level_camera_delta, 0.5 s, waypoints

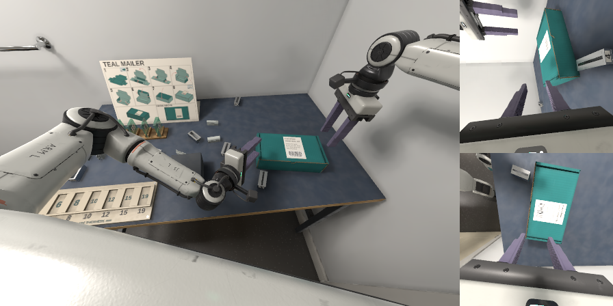R 340 379 370, 0 100 0, 6 0 100, 60. L 95 423 356, 55 24 80, -2 96 -28, 50. Base. Head 12 52. Camera 560, 0 79 61, 100 0 0

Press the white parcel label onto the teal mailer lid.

R500500500500500500500 L435440495500500500500 B500500500 E499500
